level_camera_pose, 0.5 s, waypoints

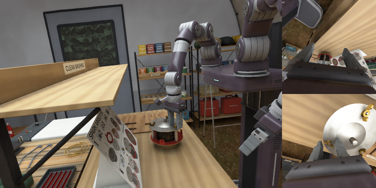R 133 351 756, 0 100 -1, -57 0 82, 42. L 320 303 465, -26 87 41, -84 1 -54, 94. Base. Camera 1271, -2 23 97, 99 10 0
R533588439500600499443500582042 L580576366474587541416501446094 B500500500

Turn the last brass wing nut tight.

R533588439500600499454500589000
